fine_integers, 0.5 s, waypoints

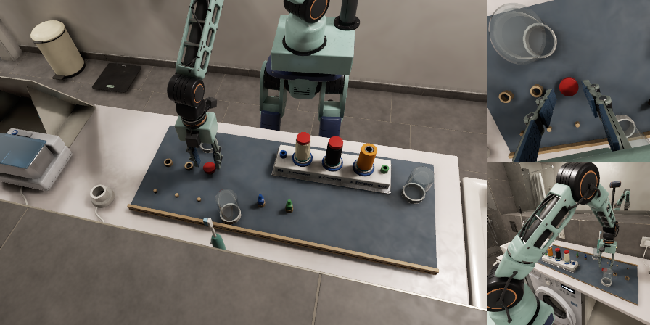R 518 -229 67, 0 0 -100, -1 100 0, 52. Base. Camera 1085 81 914, -55 -19 -81, -20 97 -9
51811,-22897,6732,-110,31369,-26,5228,0,0,0

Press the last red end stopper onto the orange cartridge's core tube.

51790,-22884,4849,-115,31356,-32,2628,1,26,0
